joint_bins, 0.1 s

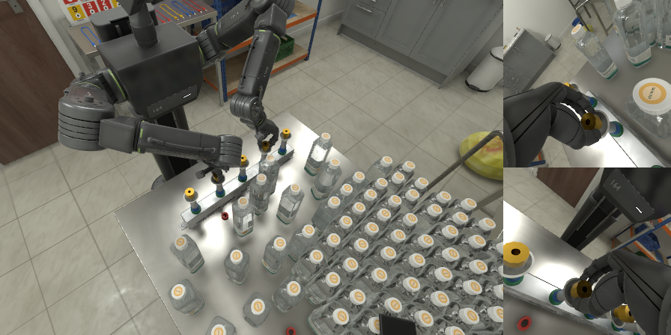R joints 118 14 -124 86 148 -80 -119, 446 -40 171, 13 -2 -99, -97 19 -14, 23, tips 13 20 105, 20 56 105, 6 55 106, -8 34 55, -18 33 50. L joints 137 18 -141 115 110 -74 150, 449 158 170, -3 -14 -99, -18 -97 14, 23, tips 12 -21 104, 20 -56 106, 5 -58 105, -8 -34 56, -18 -33 50. Torso joints 685. Base. Camera 831 -242 823, -43 38 -82, 64 77 3

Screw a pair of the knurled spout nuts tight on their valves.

129 129 127 129 129 131 134 21 128 132 126 128 126 127 128 127 127 128 128 126 129 128 127 129 129 128 130 125 129 124 19 128 127 128 128 128 128 128 128 128 128 128 128 128 128 128 128 128 128 128
